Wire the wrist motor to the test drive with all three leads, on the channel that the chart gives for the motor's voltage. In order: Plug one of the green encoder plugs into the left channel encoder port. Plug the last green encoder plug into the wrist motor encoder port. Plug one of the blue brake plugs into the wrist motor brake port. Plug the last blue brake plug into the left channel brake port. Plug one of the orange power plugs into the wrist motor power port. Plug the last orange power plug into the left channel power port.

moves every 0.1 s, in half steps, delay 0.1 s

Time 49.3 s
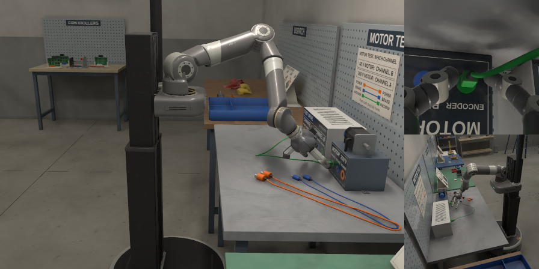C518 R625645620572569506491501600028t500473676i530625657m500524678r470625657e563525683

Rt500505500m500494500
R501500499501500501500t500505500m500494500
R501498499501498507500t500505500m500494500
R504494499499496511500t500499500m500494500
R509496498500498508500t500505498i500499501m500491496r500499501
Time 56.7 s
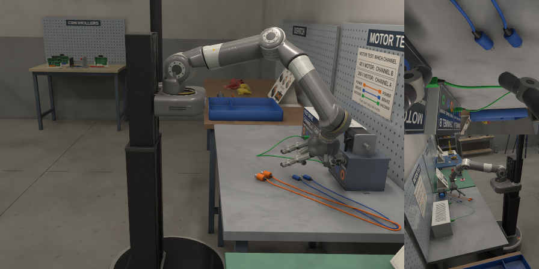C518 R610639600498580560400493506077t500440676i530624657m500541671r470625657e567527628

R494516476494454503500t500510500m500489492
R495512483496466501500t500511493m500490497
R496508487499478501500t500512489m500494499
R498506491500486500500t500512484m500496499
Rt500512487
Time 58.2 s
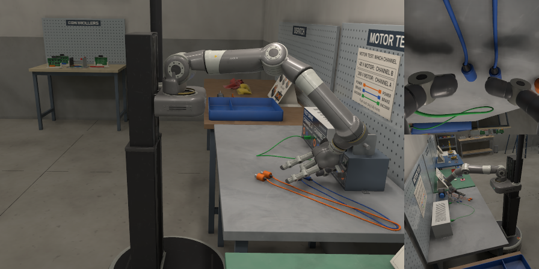C518 R607651599475581552406491469030t500472658i530624657m500525660r470625657e568541624

R492524521
R495512515500500500500
R495506512
R497504508
R500502506
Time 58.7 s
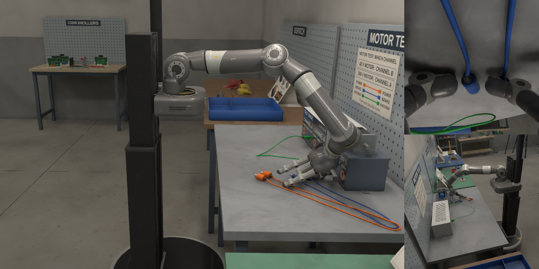C518 R606656603475582552406491468029t500473658i530624657m500525660r470625657e570543627

hold
hold
hold
R499502501m500499500
Rt500504500m500495500
Rm500495500
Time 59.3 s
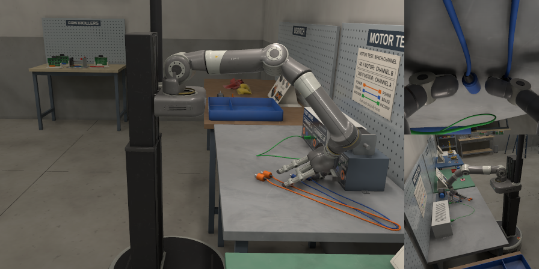C518 R606656604475582552406491468028t500473658i530624657m500525660r470625657e570542628

Rt500504500m500495500
Rt500503500m500495500
Rt500503500m500495500
Rt500503500m500495500
Rt500503500m500495500
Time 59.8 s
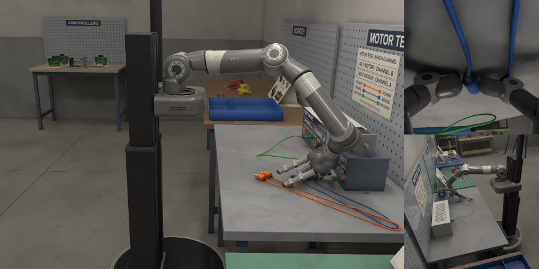C518 R606656604475582552406491468016t500478658i530624657m500517660r470625657e570542628

Rt500502499i500499501m500494497r500499501
Rt500510494i500494505m500482488r500495505
Rt500517489i500493506m500472479r500493506
R500500500i500493506m500474482r500492506
Rt500518489i500492506m500472480r500491507
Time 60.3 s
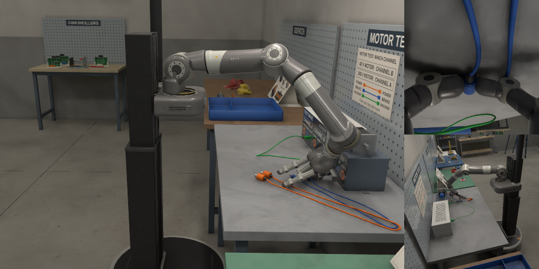C518 R606656604474582552406491468010t500480657i530622659m500514659r470618663e570542628

Ri500492506r500494504
Rt500521488i500492506m500469479r500497502
Ri500492506m500469478
Ri500502498r500508495
Ri500509491m500468477r500508495
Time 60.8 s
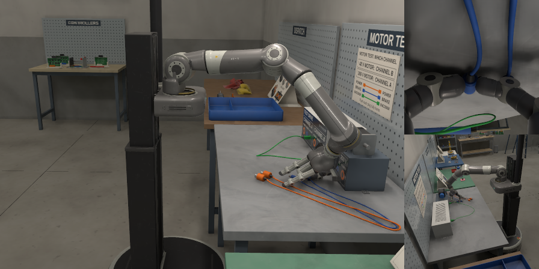C518 R606656604474582551406490468010t500481658i530620661m500514660r470606672e570542628

R501502501i500513487r500508495
Ri500509491r500508494
Ri500501499r500509493
Ri500500501r500508494
Ri500499502r500507493
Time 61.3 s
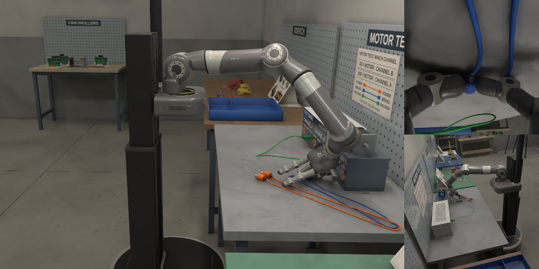C518 R606656604475582552406491468010t500481658i530627654m500514660r470619662e570542628

Rr500507494
hold
hold
R501476501
R500450500500506500500
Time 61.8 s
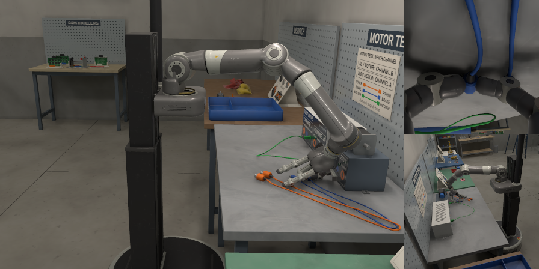C518 R606656604475582552406491468010t500481658i530626656m500514660r470626655e570542628

R497440500499524501500e496452514
R494448500498542504500
R496466498500552506500
R496482498501554504500
R496488501501554504500
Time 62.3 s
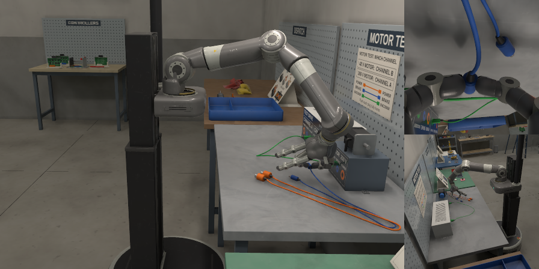C518 R605643604491582557401488501010t500481658i530626656m500514661r470626655e568530632

R496488501503554506500
R494488503503554506500
R494490503501554504500
R496490501501554504500e500482535
R494490503503554506500e501486540
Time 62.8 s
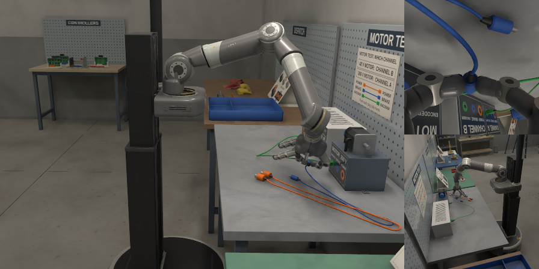C518 R605640604518581556416483551010t500481658i530626656m500514661r470626655e567523638

R497490503503554503500
R500494503503554503500
R504502504503554503500
R511512503504552502500
R517520504504552502500
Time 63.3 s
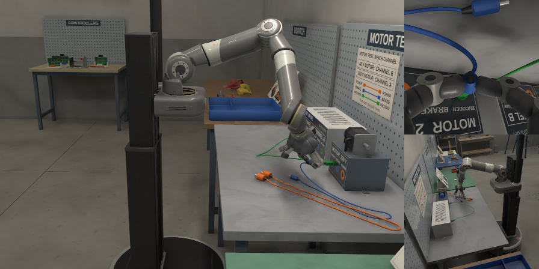C518 R606639605541581542454479586010t500481658i530626656m500514661r470626655e567519649

R521524503504552502500
R520520504503544500500e504522553
R513516502503534500500e503520543
R508512500500524500500
R508508500500516500500
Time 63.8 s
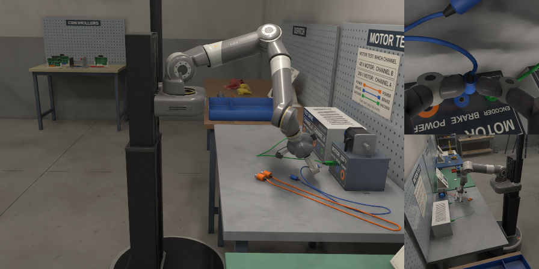C518 R610644605555580526492474596010t500481658i530626656m500514661r470626655e568525661

R503506503500510500500
R501502501
hold
R500500500500500500500
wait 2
R524502500
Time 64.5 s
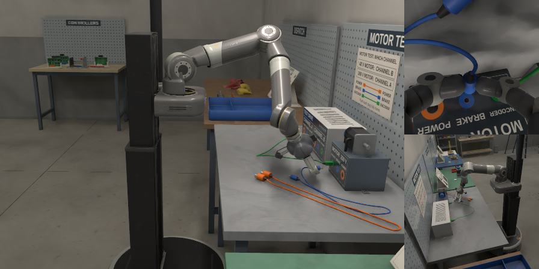C518 R611645605556580522499474597010t500481658i530626656m500514661r470626655e568526664

R545502499
R545502499500500503500
R537500499
R530498497
R523500498500500500500e503512503
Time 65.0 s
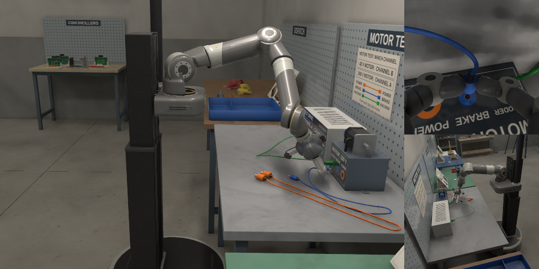C518 R621646605555580522499474597010t500481658i530626656m500514661r470626655e569528665

R518500500
R514500501
R511498501
R510500499
R511500501
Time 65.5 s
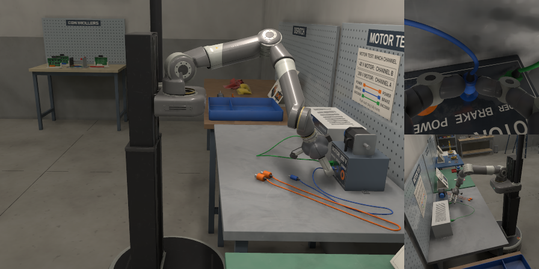C518 R626646605555580522499474597010t500481658i530626656m500514661r470626655e569529665

R513500502
hold
hold
hold
R511500501
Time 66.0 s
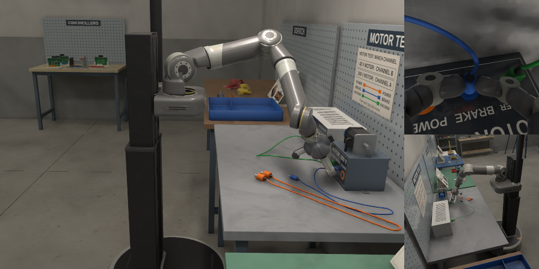C518 R627646605555581522499474597010t500481658i530626656m500514660r470626655e569530665

R518498502
R525498501
R528498501
R525500501
R525498501
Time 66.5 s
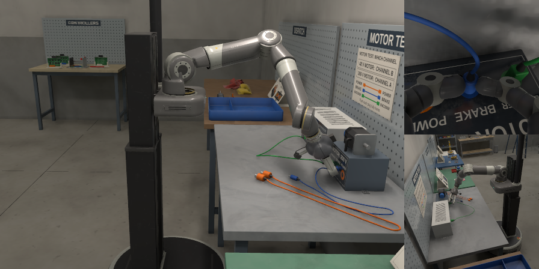C518 R629646605555581522499474597010t500481658i530626656m500514660r470626655e569530665

hold
hold
hold
R510500502
R499500501
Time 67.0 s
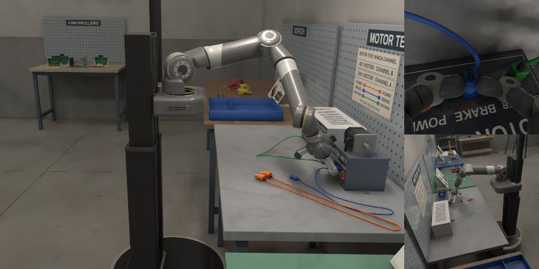C518 R629646605555581522499475597010t500481658i530626656m500514661r470626655e569531665

R497500503e500502503
R499500501e501506504
R497500500
hold
Rt500516490m500475483
Rt500506497m500490495
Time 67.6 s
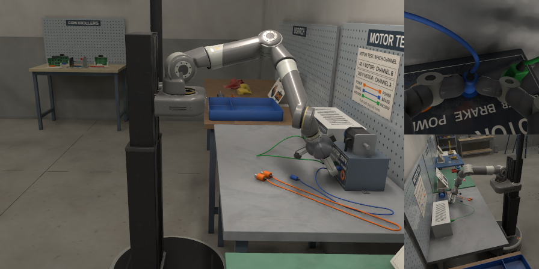C518 R629646605555580522499474597009t500481658i530626656m500514661r470626655e569531665

Rt500499500m500501500
Rt500498500m500502500
Rt500496500m500504500
Rt500495500m500504500
Rt500493499m500509499r500499501
Rt500497499i500499501m500507499
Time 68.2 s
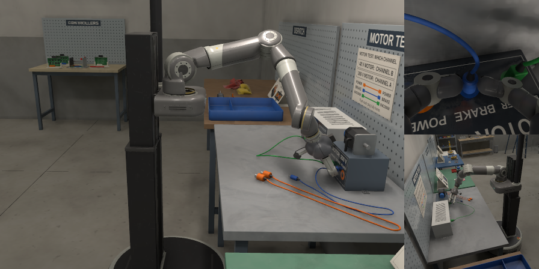C518 R629646605555580522499474597016t500477658i530626656m500517661r470626655e569531665

Rt500499500m500504500
Rm500501500r500499501
R501500501
hold
R499498501
hold
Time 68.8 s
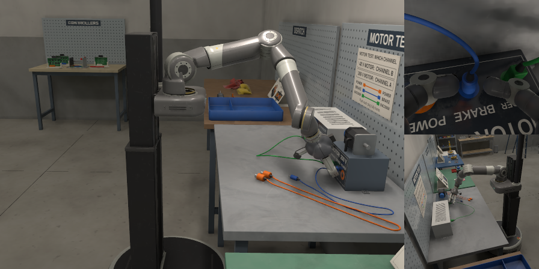C518 R629646605555580522499474597026t500474658i530625657m500524660r470625657e569531665

R497496500
hold
hold
hold
R490476501t500498500m500502500
R476450500500498500500
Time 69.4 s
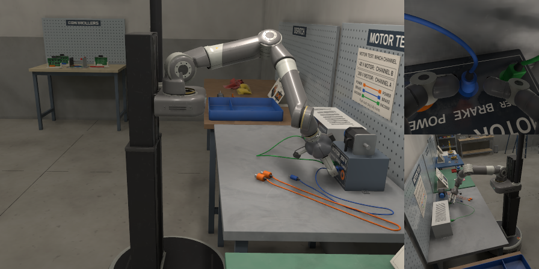C518 R628645605555580522499474597026t500474658i530625657m500524660r470625657e569530665

R453442499500490500500m500501500
R437450495500482500500
R449472492497466500500e494470457
R472494490497450500500
R485506489497444500500
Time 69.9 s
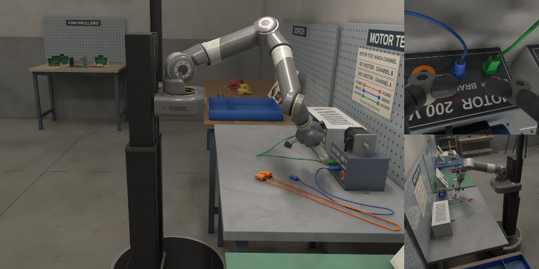C518 R617633604552580529484476596029t500473658i530625657m500525660r470625657e566517662

R488508487497442500500
R486508488497442497500
R486508488497444497500
R489508488499446499500
R489506488499446499500
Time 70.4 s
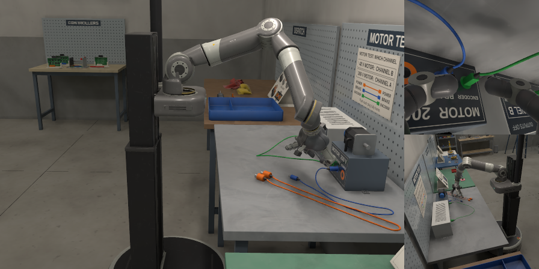C518 R612635602532581549436480575029t500473658i530625657m500525660r470625657e566519643

R488508489497444497500
R489508491499444496500
R490506492499446496500
R490506492499446496500
R489508494500446497500
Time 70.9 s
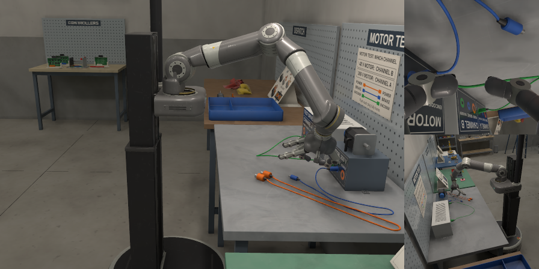C518 R609637599505582558406484531029t500473658i530625657m500525660r470625657e566524631

R488508492500446497500
R488510492502446496500
R489510494502446496500
R489512494502444496500
R485514492502446496500
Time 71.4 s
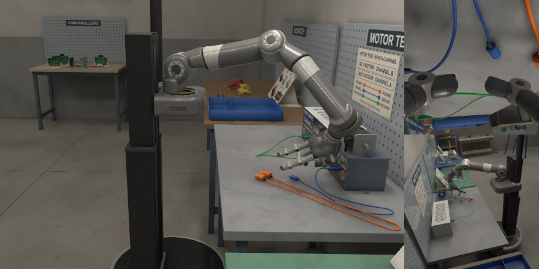C518 R605639597479582554403488479029t500473658i530625657m500525660r470625657e566530625

R486514494501456499500
R490510495501468499500
R493506498501478499500
R496502498499486499500
hold
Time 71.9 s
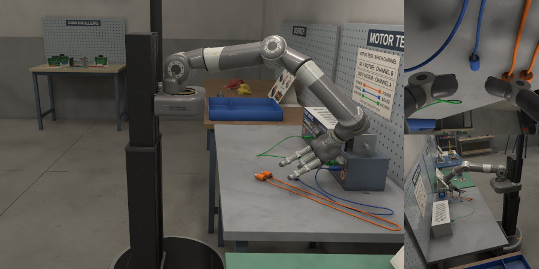C518 R601642595462581544418491444029t500473658i530625657m500525660r470625657e567534624

hold
R500500500
hold
R499504501
R491518508503496500500
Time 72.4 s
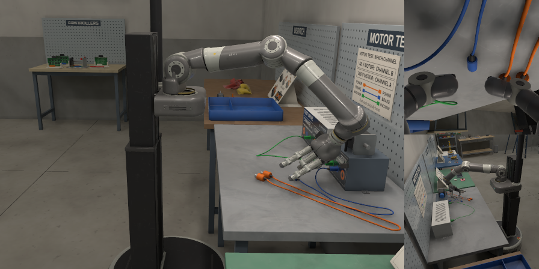C518 R601643595461582542419491442029t500473658i530625657m500525660r470625657e568534625

R482534516503490500500e506514516
R478548520500490500500
R476552524500490500500
R478540520500494500500
R484522515
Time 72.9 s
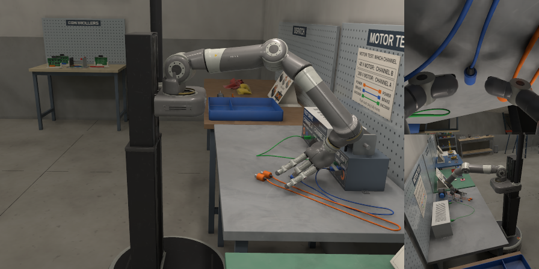C518 R596652600458581540423492436029t500473658i530625657m500525660r470625657e569538628

R488512514
R492506512
R495504507
R498502504
Ri500499501
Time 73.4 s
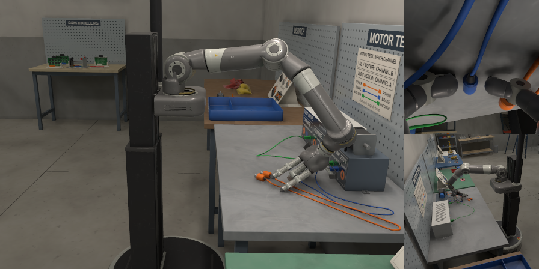C518 R593656603458581540424492436029t500473658i530625657m500525660r470625657e570538631

R499500501
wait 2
Rt500504500i500500499m500495500
R500502500t500505500
Rt500505500m500495500
Rt500504500m500495500
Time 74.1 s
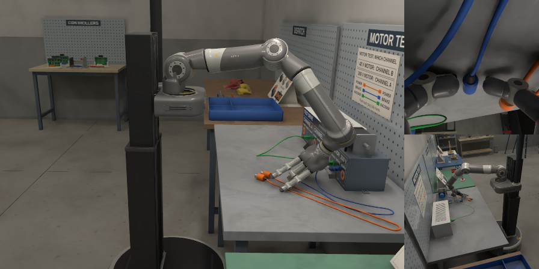C518 R593656603457581539424491436023t500475658i530623658m500522660r470625657e570538631

Rt500503500i500502498m500495500
Rt500503500m500495500
Rt500503500m500495500
Rt500499500m500499500
Rt500506496i500500499m500488493r500498502
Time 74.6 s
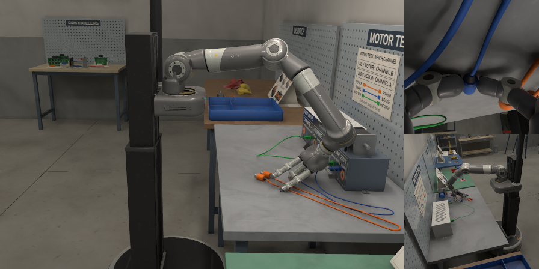C518 R593656603457581539424491436013t500479658i530623659m500516661r470625657e570538632

Rt500514491i500497503m500476484r500494505
Rt500520487i500493506m500470477r500491508
Ri500490508m500471479r500492507
Rt500521487m500469478r500492506
Rr500492506
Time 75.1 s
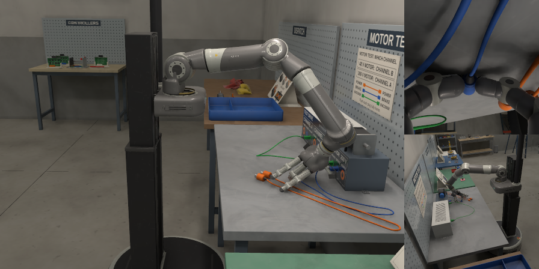C518 R593656603457582539424490436010t500480657i530621660m500514659r470616664e570538632

Rr500494504
hold
hold
hold
hold
hold
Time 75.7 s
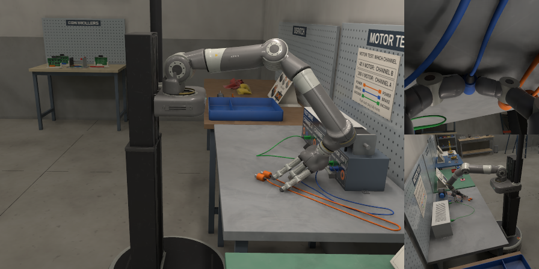C518 R593656603457582538424490436010t500480658i530620661m500514660r470604673e570538632

Ri500508493r500508495
Ri500512488
Ri500514486r500508495
R499502499i500505495r500507495
Ri500497503r500508494
R500502500i500493507r500509493
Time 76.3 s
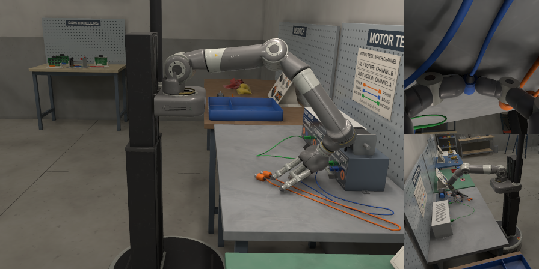C518 R593656603457581539424491436010t500480658i530632650m500514660r470613667e570538631

Rr500509493
hold
hold
R500474503500502500500
R501446510500506500500
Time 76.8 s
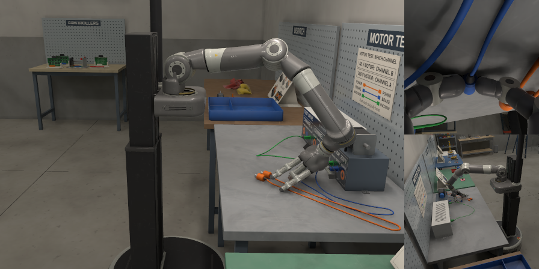C518 R593656603458581540424492436010t500480658i530626656m500514660r470621661e570538631

R502434538501520499500
R505436568503536497500
R507446588503546494500
R508458598503552494500
R508464601503554494500
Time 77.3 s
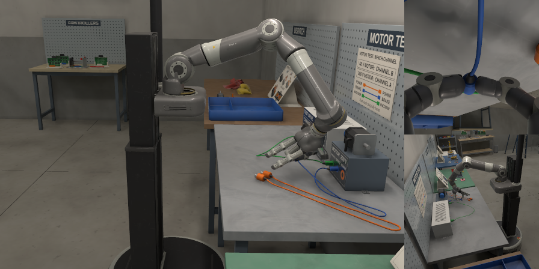C518 R595640620475582551408496461010t500480658i530626656m500514660r470621661e566519640

R508466601502554493500e472436571
R508468601502554493500
R507472604500554492500
R507480607500554492500
R507490607499554493500
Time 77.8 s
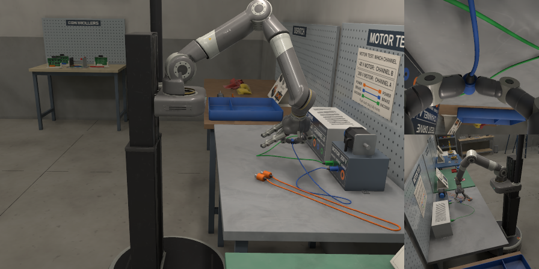C518 R598632648510582556401503513010t500480658i530626656m500514660r470621661e557501660

R507500604497552494500
R508506598496550493500e448480601
R507508594496548493500e444488605
R507508594495548494500
R509508594495546494500
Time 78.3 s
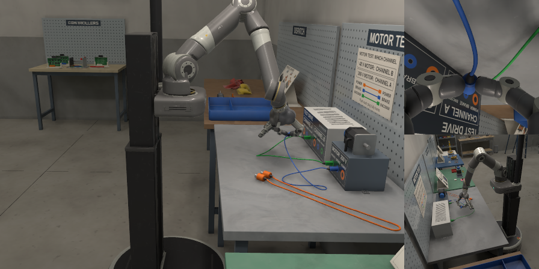C518 R600632676540582542419509559010t500480658i530626656m500514660r470621661e543493686

R509508591495546494500
R509510591493546495500
R509510597493546495500
R510508601493548495500e406526596
R515510600492548497500e408540592
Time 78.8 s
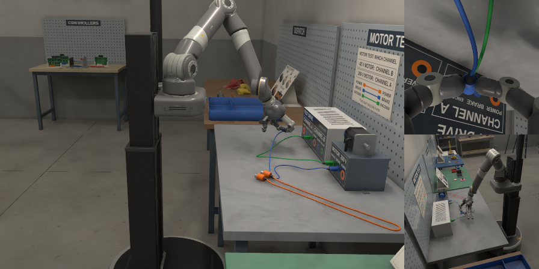C518 R603635700556581516453515587010t500480658i530626656m500514660r470621661e522494712

R518516597492548497500e419556584
R522522590493546498500e446560565
R528528567493536498500
R535532541494524497500
R532530517497514500500
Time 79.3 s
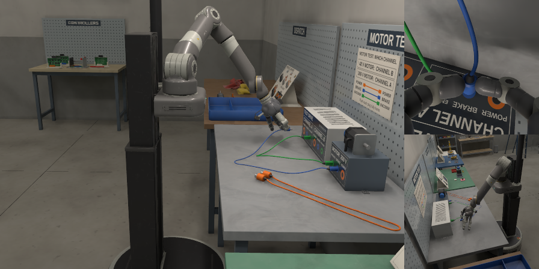C518 R608641721558581487492521597010t500480658i530626656m500514660r470621661e506506730

R521522505500508500500
R513510502
R507504502500500500500
hold
hold
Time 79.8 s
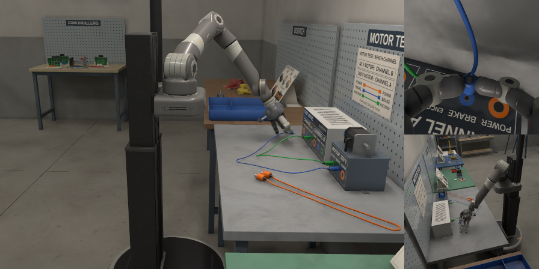C518 R613645723557581483498522598010t500480658i530626656m500514660r470621661e510513732

R499500499
hold
R507500499
R526502498500502500500
R544504498499502501500
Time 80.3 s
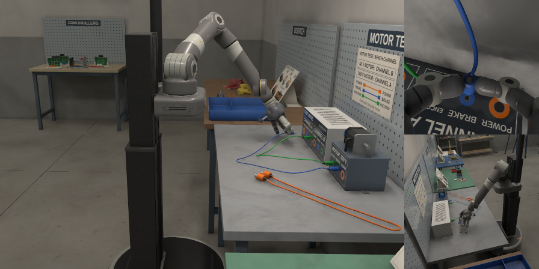C518 R614645722557581483497522598010t500480658i530626656m500514660r470621661e511513732

R547504498499502501500
R538502498
R527500500
R523498501
R518500502
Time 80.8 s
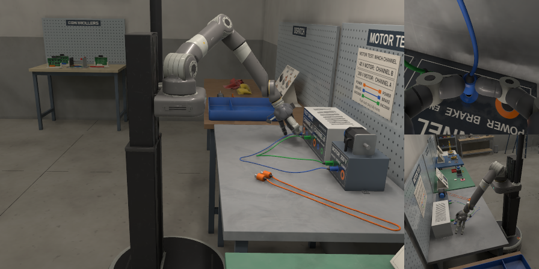C518 R624646722556581482499523597010t500480658i530626656m500514660r470621661e520515728

R514500501
R511500498
R511500498
R511500498
R511498498
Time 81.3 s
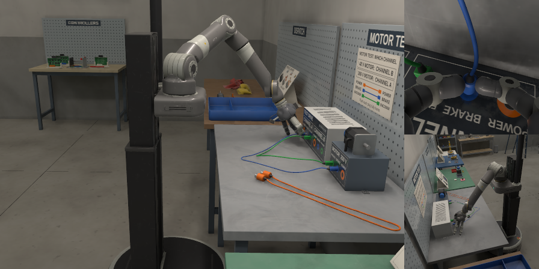C518 R628646722556581482498523597010t500481658i530626656m500514660r470621661e524516727

hold
hold
hold
hold
R510498499
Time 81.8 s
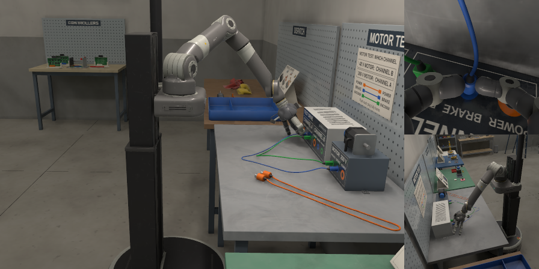C518 R629646722556581482498523597010t500481658i530626656m500514660r470621661e525516726

R517498498
R523498498
R528496499
R526498498
R523496498
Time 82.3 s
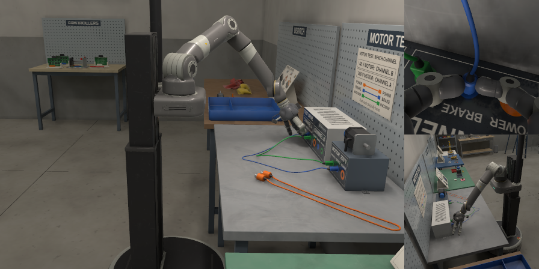C518 R630646722556581482498523597010t500481658i530626656m500514660r470621661e527517725

hold
R523496498
hold
R523496498
R520496498
R510496499
R499498499
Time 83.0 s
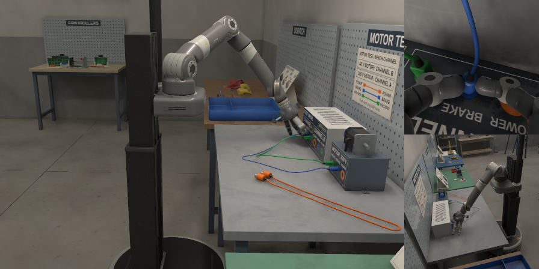C518 R631646722556581482498523597010t500481658i530626656m500514660r470621661e527517725

R496498498
R496498498
R497498500
hold
Rt500515490i500499501m500475484r500504496
Rt500506497i500500501m500491495r500502499
